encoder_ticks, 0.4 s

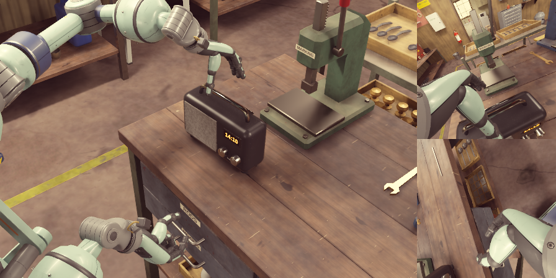R joints 55 13 -74 104 -144 63 -11, 504 178 904, 20 95 -24, 42 -30 -86, 26, tips 15 18 124, 16 75 125, 6 43 74, -10 40 66. L joints -43 90 55 111 58 -85 86, 483 560 1050, 20 -10 -98, -46 -89 0, 96, tips 15 12 123, 21 -106 124, 4 -106 125, -13 -107 122. Torso joints 378. Camera 806 -469 1775, -26 72 -65, 94 34 0
2678,2197,1208,3230,412,2766,1927,26,15,18,124,16,75,125,6,43,74,-10,40,66,1564,3068,2678,3307,2712,1080,3021,96,15,12,123,21,-106,124,4,-106,125,-13,-107,122,378

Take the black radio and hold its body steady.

2678,2197,1208,3230,412,2766,1927,26,15,19,124,16,75,125,6,43,75,-10,40,66,1541,3056,2643,3326,2680,1117,3057,96,15,12,123,21,-106,124,4,-106,125,-13,-107,122,378
